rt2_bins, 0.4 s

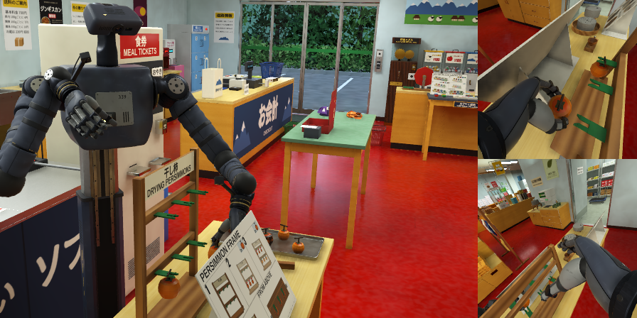R 482 -132 522, 44 65 -62, 86 -51 8, 96, tips 15 -12 123, 21 106 124, 4 106 125, -13 107 122, -28 104 102. L 588 146 147, -18 -54 -82, -98 6 17, 49, tips 15 -15 124, 24 -79 125, 6 -80 125, -10 -42 56, -22 -41 51. Base. Camera 1726 -491 771, -82 50 -25, 51 86 3

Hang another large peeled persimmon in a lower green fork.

0 128 128 128 128 128 128 0 128 128 128 128 128 128 128 128 128 128 128 128 128 128 128 149 85 123 128 134 112 164 129 128 129 128 128 128 128 128 128 128 127 128 128 128 128 128 128 128
